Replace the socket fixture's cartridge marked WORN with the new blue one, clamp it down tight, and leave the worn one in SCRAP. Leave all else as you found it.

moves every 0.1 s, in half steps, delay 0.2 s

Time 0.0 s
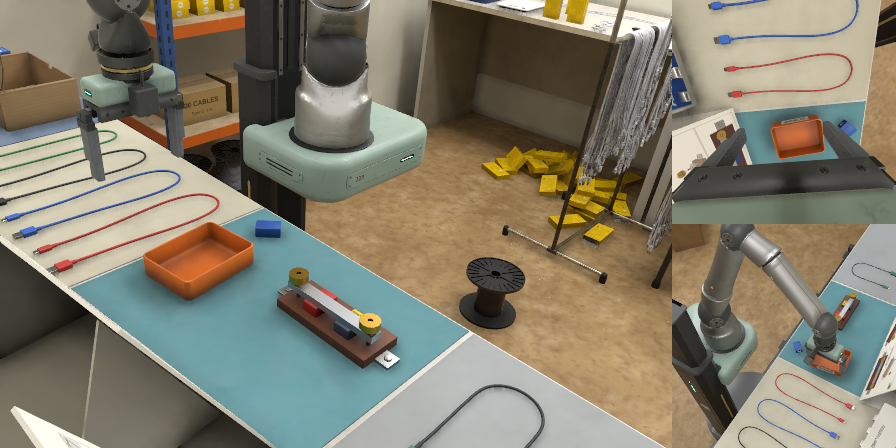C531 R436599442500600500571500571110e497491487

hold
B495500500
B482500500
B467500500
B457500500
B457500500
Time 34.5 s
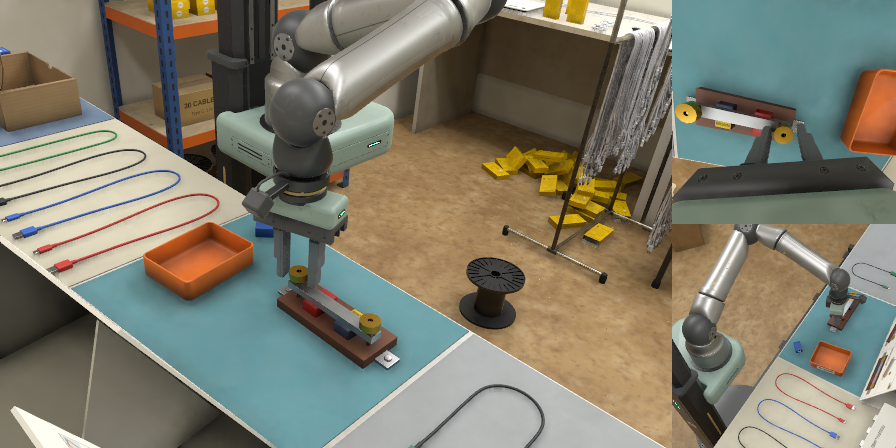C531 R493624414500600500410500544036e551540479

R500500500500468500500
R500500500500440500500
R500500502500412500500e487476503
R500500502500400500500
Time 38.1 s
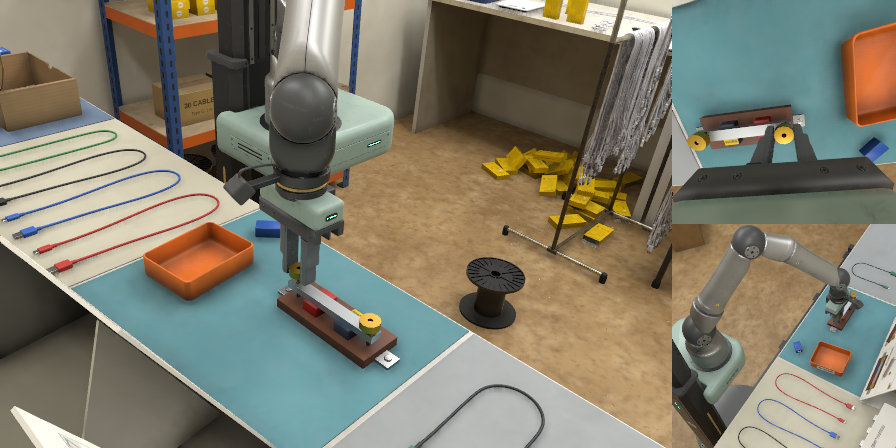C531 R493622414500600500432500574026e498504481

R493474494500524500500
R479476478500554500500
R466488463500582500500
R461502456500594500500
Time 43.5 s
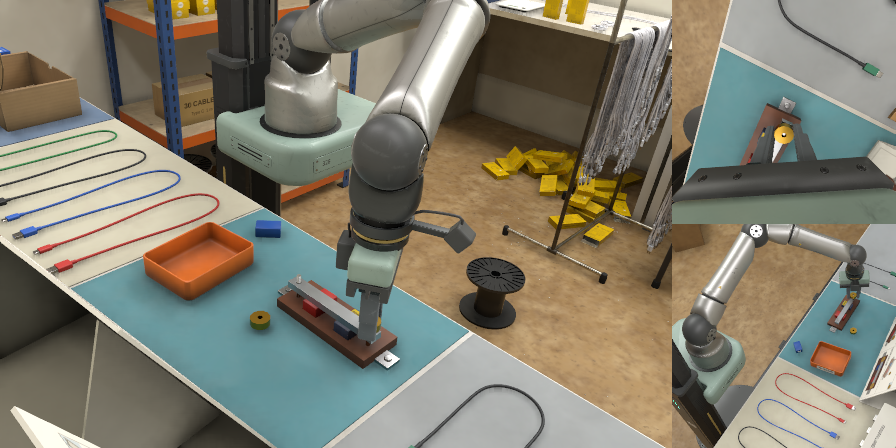C531 R516624391500600500477500403026e543537473

R500500500500408500500
R500500500500398500500e480478497
R500500500500396500500
R500500500500396500500
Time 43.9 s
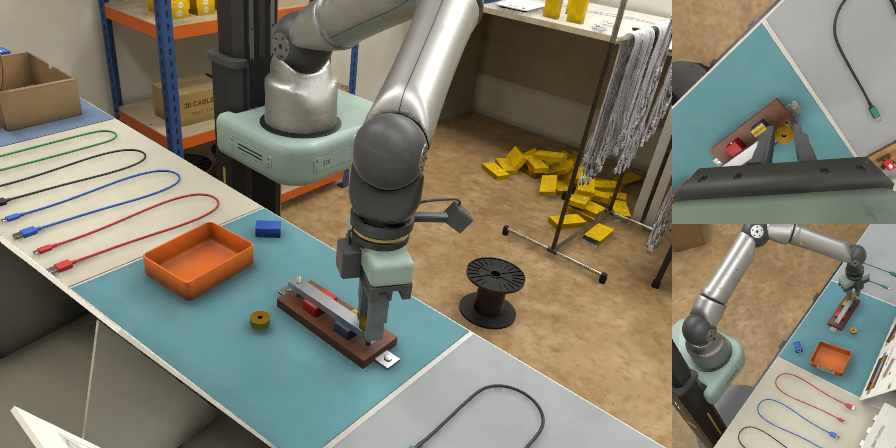C531 R516624391500600500532500405026e539534473

R500500500500396500500
R500500500500394500500e474482496
R500500500500394500500
R500500500500396500500
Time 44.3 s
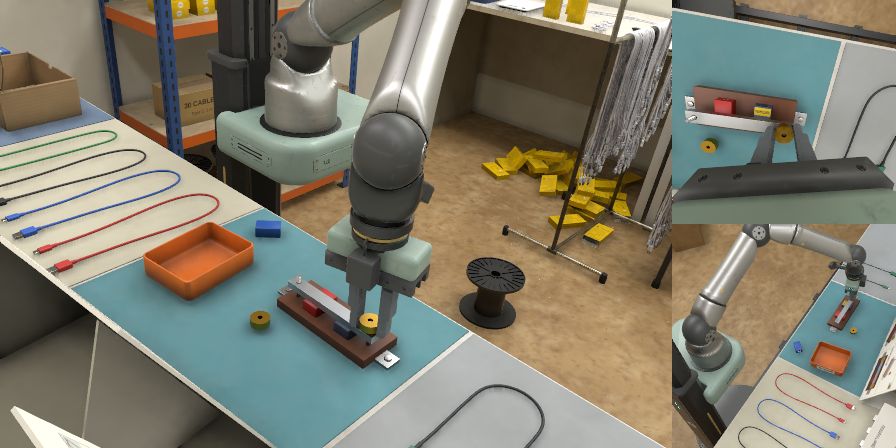C531 R516624391500600499591500458026e534529472

R500500500500396500500
R500500500500396500500e473486493
R500500500500396500500
R500500500500394500500
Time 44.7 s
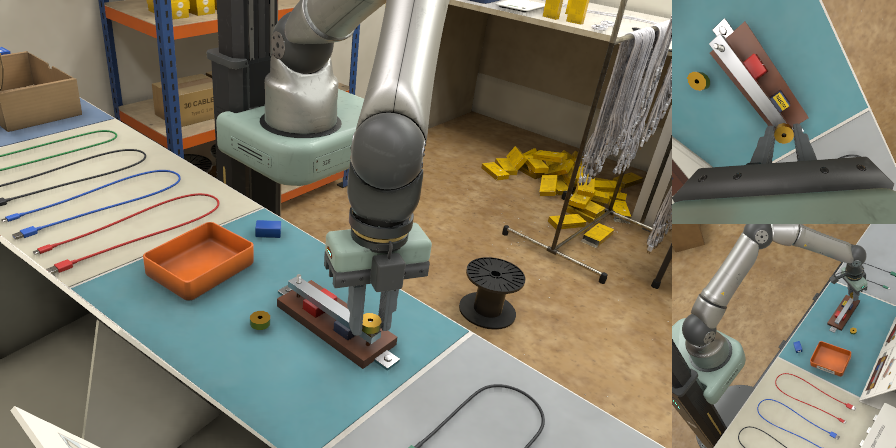C531 R516624391500600499593500537026e527524471

R500500500500394500500
R500500500500396500500
R500500500500396500500e475492494
R500500500500396500500
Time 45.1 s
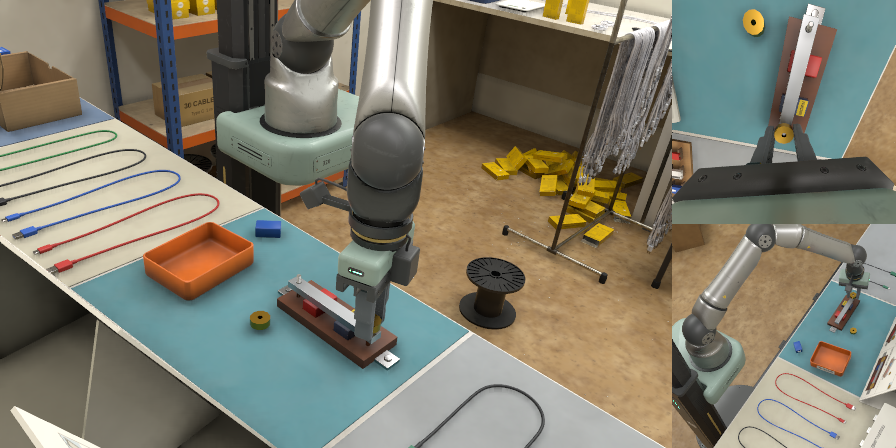C531 R516624391500600500537500593026e520521470

R500500500500396500500
R500500500500396500500
R500500500500398500500
R500500500500414500500
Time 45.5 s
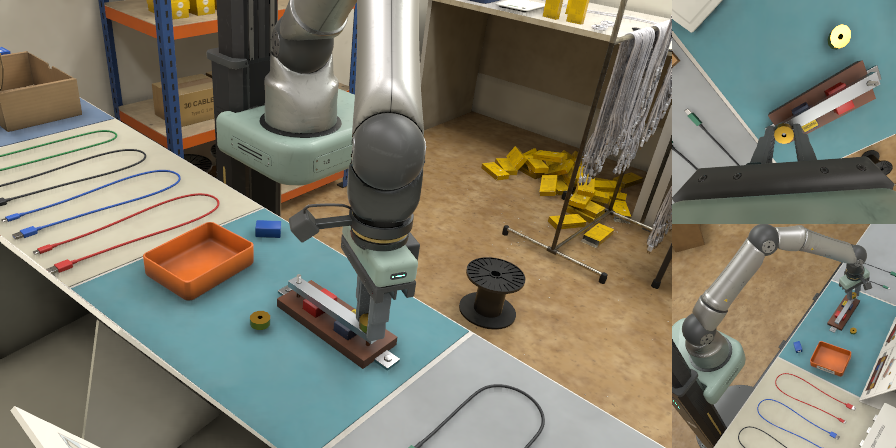C531 R516624391500600500458500591026e513519469

R500500500500434500500
R500500500500464500500e496500499
hold
hold
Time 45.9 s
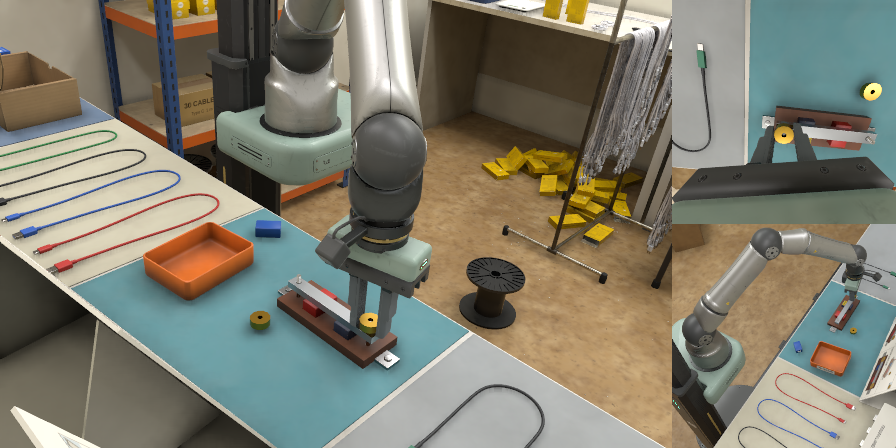C531 R516624391500600500414500552026e507518468

R500500500500518500510
R500500500500540500500
R500500500500570500500
R500500500500596500500
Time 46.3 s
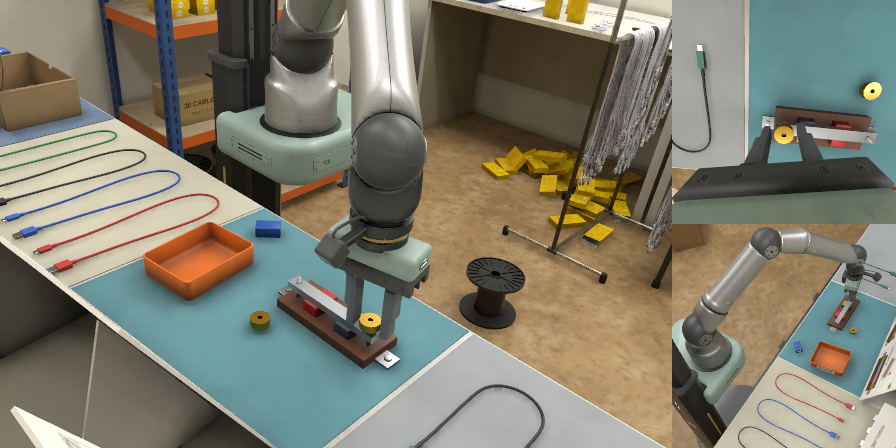C531 R516624391500600500419500559036e508518468

R500500500500606500500
R500502500500608500500
R502502500500608500500e537512507
R502500500500606500500
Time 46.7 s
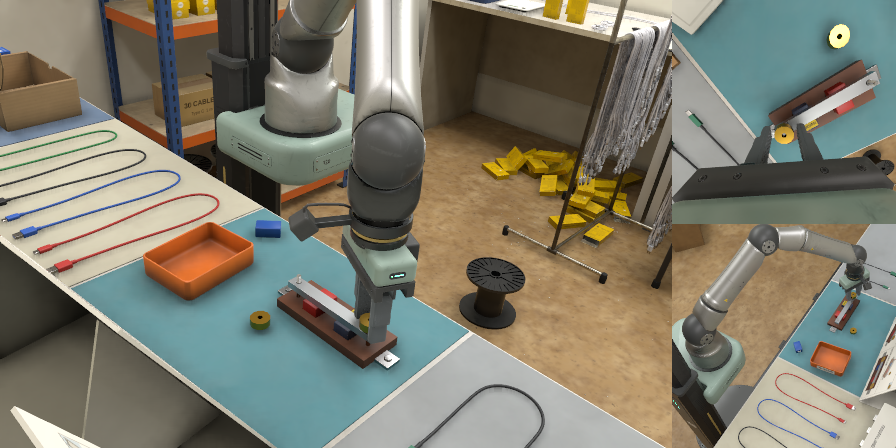C531 R516624391500600500479500598036e513519469

R500498500500606500500
R498500500500608498500
R500502500500608498500e536516505
R500500500502606500500
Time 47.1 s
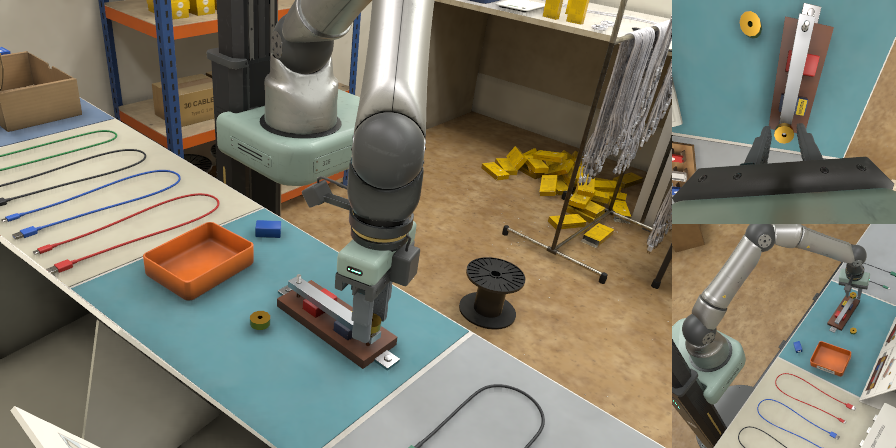C531 R516624391500600500558500581036e521522470

R502500500502606500500
R498500500500606500500
R500500502500608500500
R500500500500608500500e534522506
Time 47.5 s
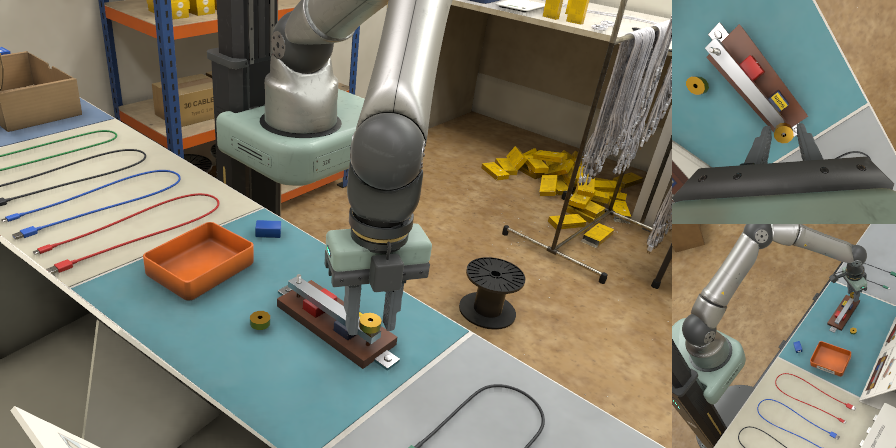C531 R516624391501600500599499512036e528525471

R500502500500608500500
R500502500500606500500
R498500500500606500500
R500500500500608500500e528526503
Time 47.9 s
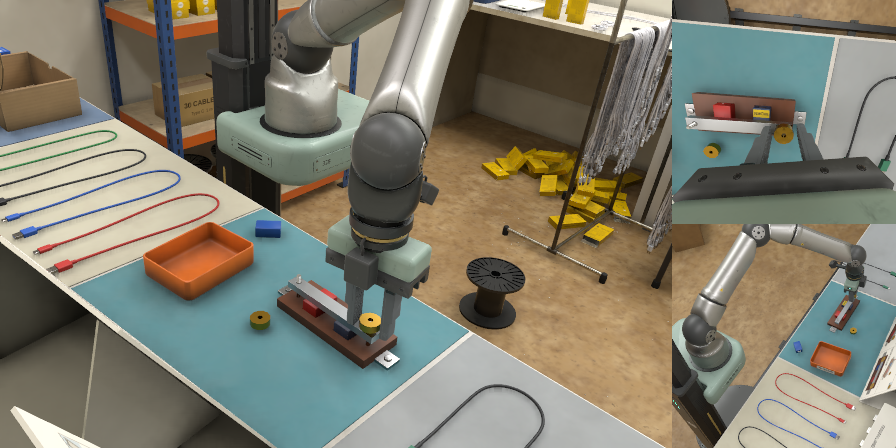C531 R516624391500600500575500434036e535530472

R500500500500608500500
R500500500500608500500
R500500500500608500500e522528501
R500502500500606500500
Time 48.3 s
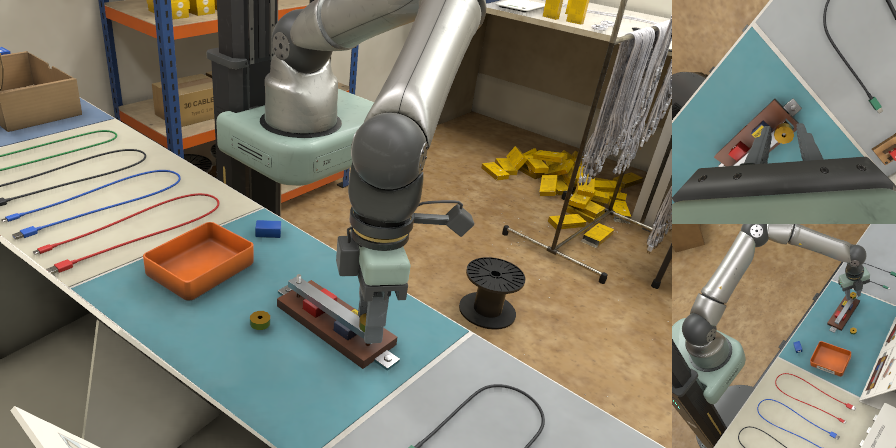C531 R516624391500600500502500400036e541535473

R500500500500606500500
R498500501500608500500e518526500
R502500500500608500500
R502502500500604500500
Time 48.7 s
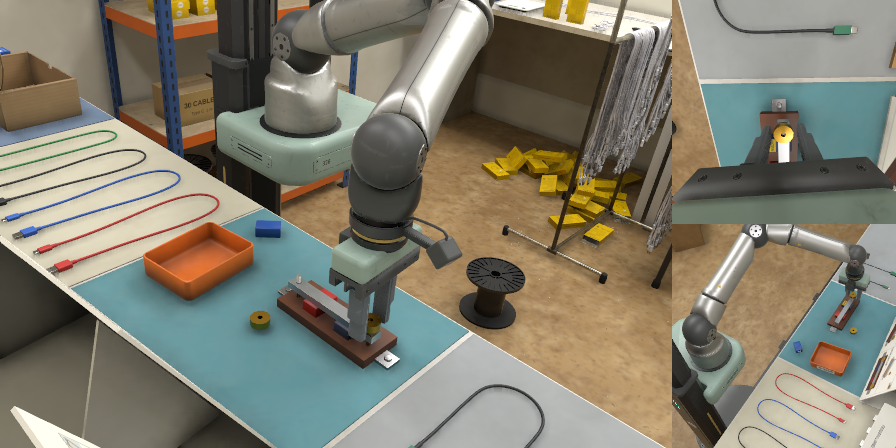C531 R516624391500600500427500431036e545540473

R498500500500592500500e513524499
R500500500500574500500
R500500500500542500500
R500500500500514500500
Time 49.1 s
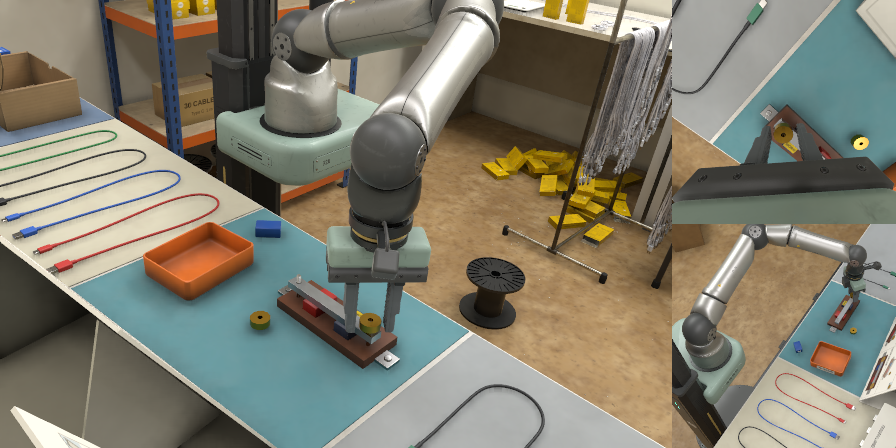C531 R516624391500600500400500499036e548546473

hold
hold
R500500500500480500482
R500500500500458500500
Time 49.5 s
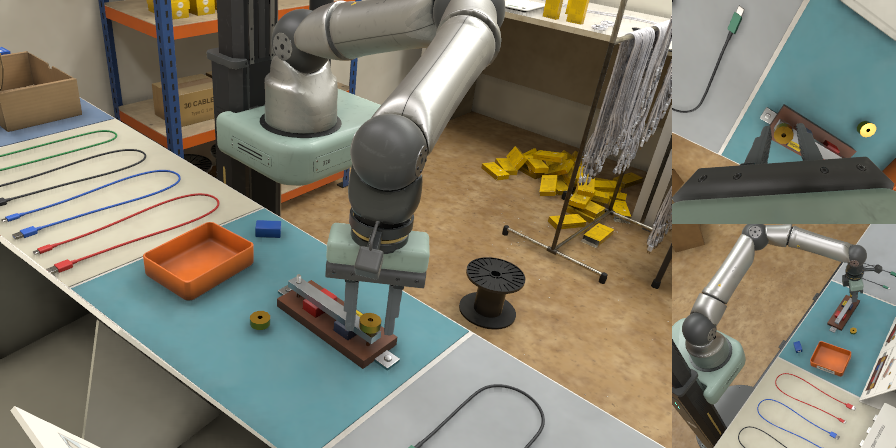C531 R516624391500600500401500511036e549547473

R500498500500430500500
R500498500500406500500e490482500
R500498500500394500500
R500498500500392500500
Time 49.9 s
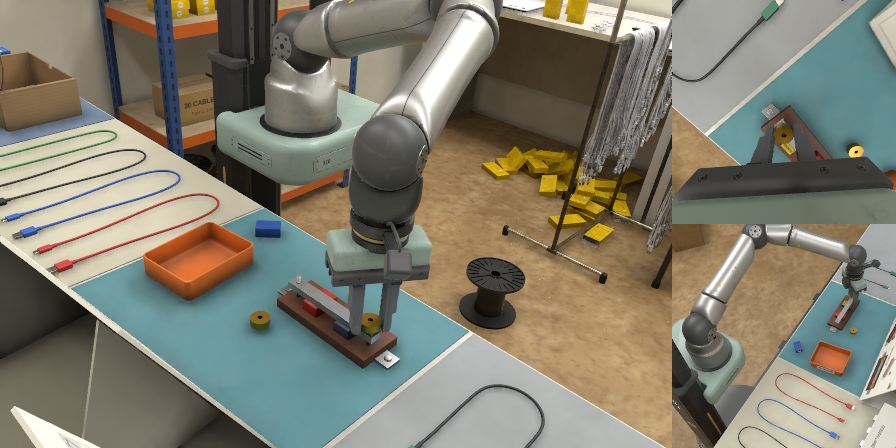C531 R516624391500600500405500470026e548544473

R500498500500394500500e484476500
R500498500500394500500
R500498500500392500500
R500498500500392500500e480476497
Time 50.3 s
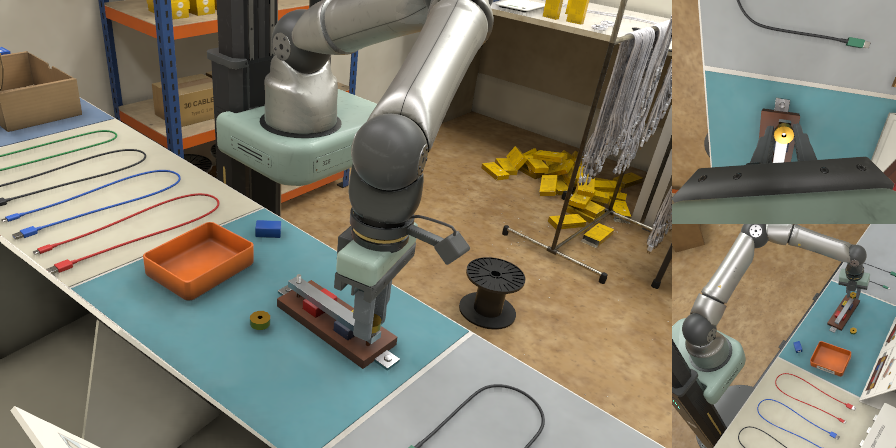C531 R516624391499600500457500410026e544539473

R500498500500392500500
R500498500500392500500
R500498500500392500500e476476496
R500498500500392500500
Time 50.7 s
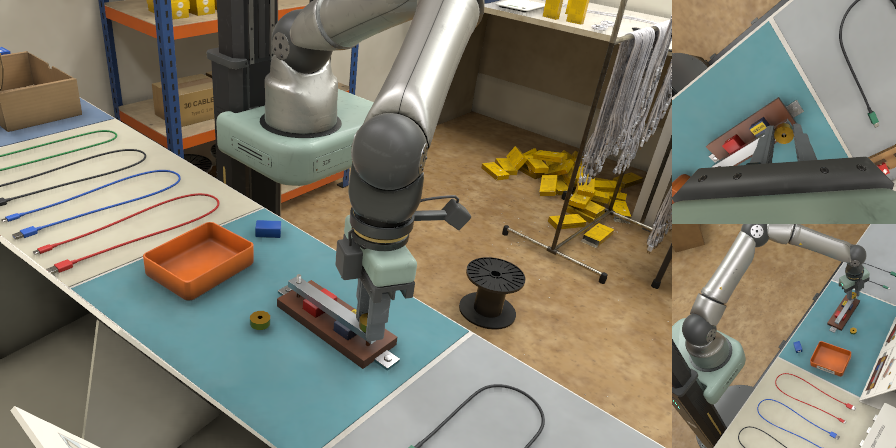C531 R516624391499600499539500408026e540534473

R500498502500394500500
R500498502500394500500
R500498502500392500500e472482495
R500498502502392500500
